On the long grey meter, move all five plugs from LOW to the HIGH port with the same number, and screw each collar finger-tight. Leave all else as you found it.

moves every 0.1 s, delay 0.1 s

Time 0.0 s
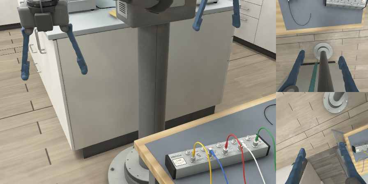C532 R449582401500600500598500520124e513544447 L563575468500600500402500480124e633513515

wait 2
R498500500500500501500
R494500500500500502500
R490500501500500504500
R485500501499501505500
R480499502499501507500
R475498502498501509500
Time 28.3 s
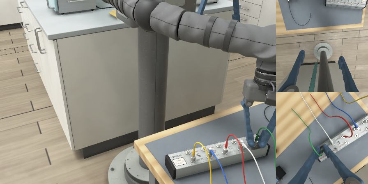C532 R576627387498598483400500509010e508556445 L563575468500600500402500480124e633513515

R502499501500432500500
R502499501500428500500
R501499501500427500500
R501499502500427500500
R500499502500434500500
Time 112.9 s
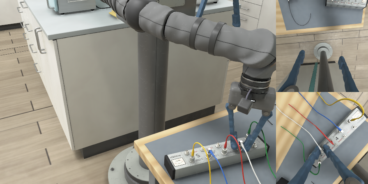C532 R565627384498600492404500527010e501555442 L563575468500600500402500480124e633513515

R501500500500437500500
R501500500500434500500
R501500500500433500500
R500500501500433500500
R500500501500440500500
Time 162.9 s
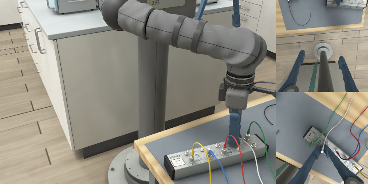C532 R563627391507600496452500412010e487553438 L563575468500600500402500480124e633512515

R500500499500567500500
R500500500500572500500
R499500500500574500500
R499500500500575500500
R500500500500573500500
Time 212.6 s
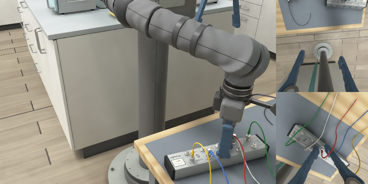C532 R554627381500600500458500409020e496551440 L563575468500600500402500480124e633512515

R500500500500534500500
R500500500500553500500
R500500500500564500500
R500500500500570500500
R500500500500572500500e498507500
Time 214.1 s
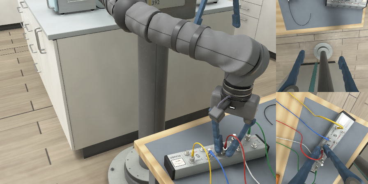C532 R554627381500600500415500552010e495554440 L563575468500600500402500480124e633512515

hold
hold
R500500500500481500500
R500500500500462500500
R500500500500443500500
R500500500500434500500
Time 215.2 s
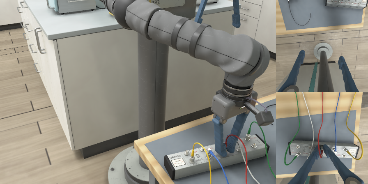C532 R554627381500600500425500434010e495552440 L563575468500600500402500480124e633512515

R500500500500454500500
R500498500500472500500
R499497500
R499496500
hold
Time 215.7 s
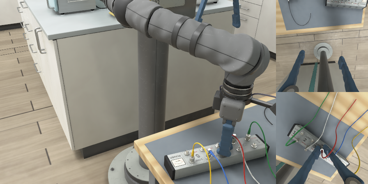C532 R554627381500600500458500409010e495551440 L563575468500600500402500480124e633512515

R500499500
hold
hold
R500498502
R499495504500499500500
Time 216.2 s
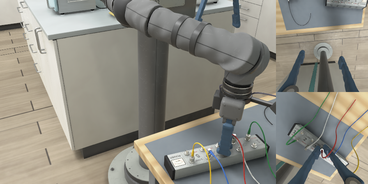C532 R554626381500600500458500409010e495551440 L563575468500600500402500480124e633512515

R497494510
R494495516500498500500
R493499519
R494501517
R496502512501499500500
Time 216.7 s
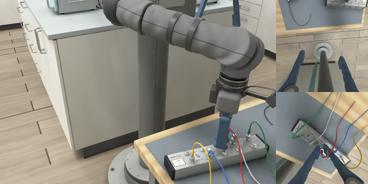C532 R552625386500600499460499409010e488549438 L563575468500600500402500480124e633512515

hold
hold
hold
hold
R501502500
R501504500
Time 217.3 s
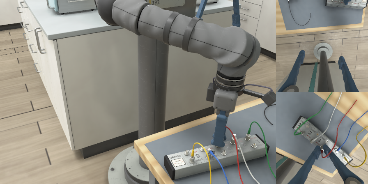C532 R551626388500600500460500408010e485549437 L563575468500600500402500480124e633512515

R501505500
R501505500
R500504499
R500504499
R500503500499505500500
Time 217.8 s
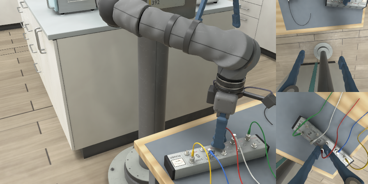C532 R552627388500600500460500408010e486550437 L563575468500600500402500480124e633512515

R500502500499512500500
R500502500500527500500
R500502500500542500500
R500502500500557500500e498509500
R500502500500566500500
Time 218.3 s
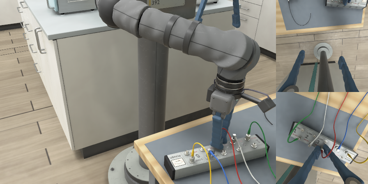C532 R552627388500600500435500424010e485550437 L563575468500600500402500480124e633512515

R500502500500569500500
R501502500500569500500
R501502500500564500500
R501502500500558500500
R501502500500549500500
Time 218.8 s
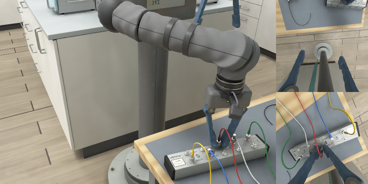C532 R552627388500600500400500510010e485554437 L563575468500600500402500480124e633512515

R501502500500541500500
R501502500500532500500
R501502500500524500500
R501502500500516500500
hold
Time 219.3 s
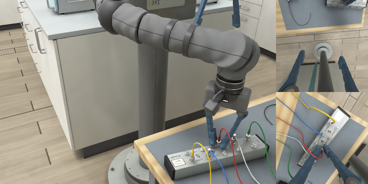C532 R552627388500600500413500549010e485555437 L563575468500600500402500480124e633512515

hold
hold
hold
R500500500
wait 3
R500500500500500500510
hold
hold
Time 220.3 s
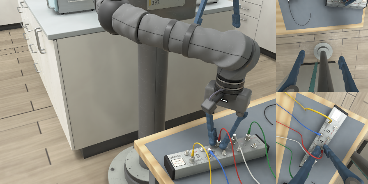C532 R552627388500600500416500554010e485555437 L563575468500600500402500480124e633512515

hold
hold
hold
R500500500500499500500
R500500500500485500500
R500500500500466500500
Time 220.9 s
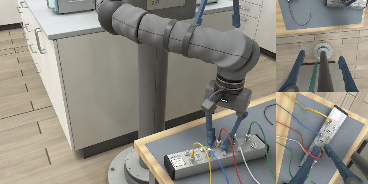C532 R552627388500600500415500553020e485555437 L563575468500600500402500480124e633512515

R500500499500447500500
R500499500500434500500
R500499500500428500500
R500499500500426500500
R500500500500425500500
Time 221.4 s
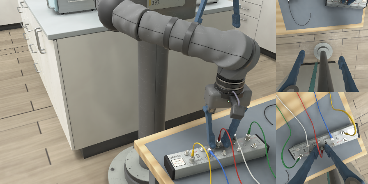C532 R552627388500600500404500472020e485552437 L563575468500600500402500480124e633512515

R500500500500426500500
R500500500500435500500
R500500500500449500480
R500500500500468500500
R500500500500483500500
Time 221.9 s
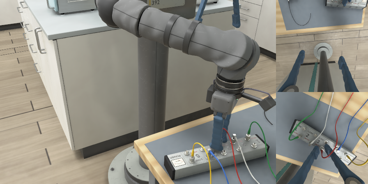C532 R552627388500600500452500412020e485550437 L563575468500600500402500480124e633512515

hold
hold
hold
R500500499500501500500
R500500499500516500500
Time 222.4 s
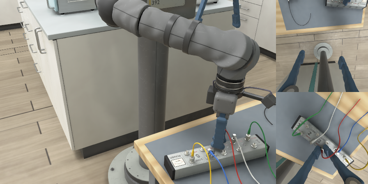C532 R552627388500600500461500408010e485550437 L563575468500600500402500480124e633512515

R500500499500535500500
R500500499500554499500
R500500499500566499500
R500500499500572499500
R500500499500575500500e499510500
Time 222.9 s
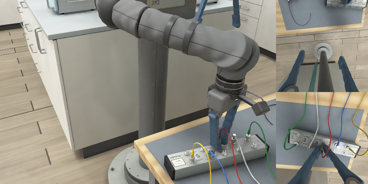C532 R552627388500600500418500443010e485551437 L563575468500600500402500480124e633512515

R500500499500576500500
R500500500500575500500
R500500500500564500500
R500500499500550500510
R500500499500532500500
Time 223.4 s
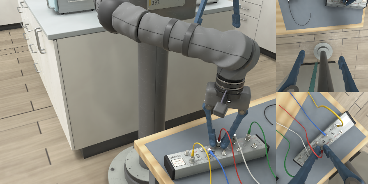C532 R552628388500600500409500540010e485554437 L563575468500600500402500480124e633512515

hold
R500500500500507500500
R500500500
hold
R500500500500499500500
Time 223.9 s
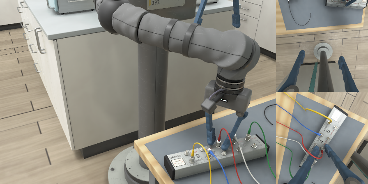C532 R552627388500600500416500554020e485555437 L563575468500600500402500480124e633512515

R500500500500484500500
R500500500500465500500
R500500500500446500500
R500500500500435500500
R500500500500429500500
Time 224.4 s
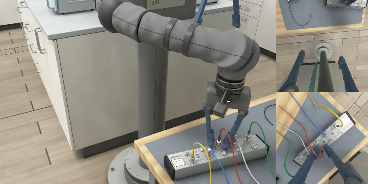C532 R552627388499600500402500520020e485554437 L563575468500600500402500480124e633512515

R500500500500426500500
R500500501500425500500
R500499500500425500500
R500499500500436500500
R500500500500449500480
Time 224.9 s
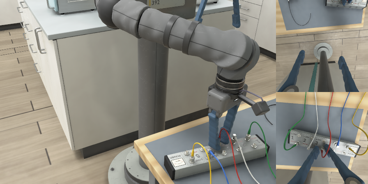C532 R552627388500600500436500423020e485550437 L563575468500600500402500480124e633512515

R500500500500468500500
R500500500500483500500
hold
hold
hold
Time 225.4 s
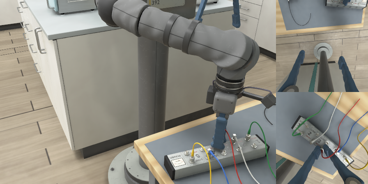C532 R552627388500600500460500408011e485550437 L563575468500600500402500480124e633512515

R500500500500501500500
R500500500500515500500
R500500500500534500500
R500500500500554500500
R500500500500566500500
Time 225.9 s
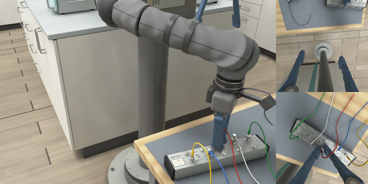C532 R552627388500600500443500418010e485550437 L563575468500600500402500480124e633512515

R500500500500572500500e499510500
R500500500500574499500
R500500500500575499500
R500500500500574499500
R500500499500564500500
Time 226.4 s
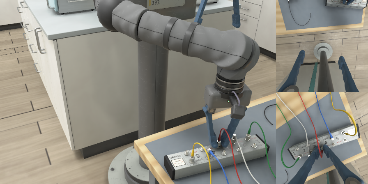C532 R552627388500600500400500500010e484553437 L563575468500600500402500480124e633512515

R500500499500551500510
R500500500500533500500
hold
hold
hold
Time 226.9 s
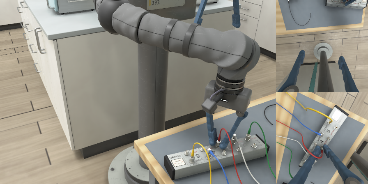C532 R552627388500600500415500553013e485555437 L563575468500600500402500480124e633512515

R500500500
R500500500500498500500
R500500500500484500500
R500500500500465500500
R500500500500447500500
R500500500500435500500
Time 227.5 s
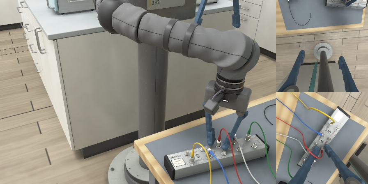C532 R552627388500600500407500536020e485554437 L563575468500600500402500480124e633512515

R500500500500429500500
R500500500500426500500
R500500500500425500500
R500500500500425500500
R500499500500435500500
